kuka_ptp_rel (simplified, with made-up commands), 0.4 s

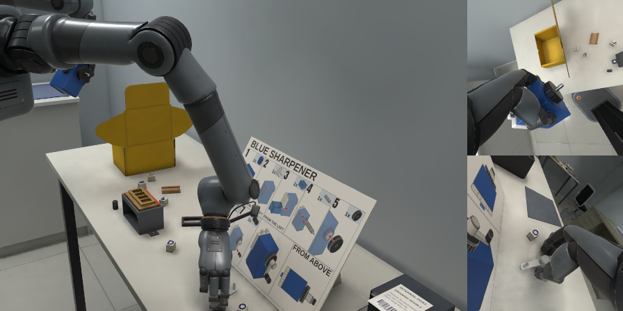R joints 49 95 -125 80 -86 48 -32, 145 -639 17, -1 1 -100, -88 -48 0, 39, tips 17 19 124, 26 74 125, 6 75 124, -13 40 67. L joints 89 63 -74 123 103 -91 74, 431 83 356, -63 10 -77, -77 0 63, 51, tips 17 -15 124, 27 -82 125, 6 -83 125, -16 -83 121. Torso joints 766. Base. Camera -532 -1047 661, 81 46 -37, 50 -86 3

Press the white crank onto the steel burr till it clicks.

R: PTP_REL {A1 0.30, A2 0.53, A3 0.11, A4 0.37, A5 -0.23, A6 0.37, A7 -0.13}
R: GRIP(26.1)
R: SET_thumb({thumb_x 0.0, thumb_y 6.5, thumb_z 0.0})
R: SET_index({index_x -1.5, index_y -7.7, index_z 0.5})
R: SET_middle({middle_x 0.0, middle_y -6.6, middle_z -0.1})
L: PTP_REL {A1 0.01, A2 -0.09, A3 -0.02, A4 -0.09, A5 -0.01, A6 -0.02, A7 -0.01}
L: GRIP(36.4)
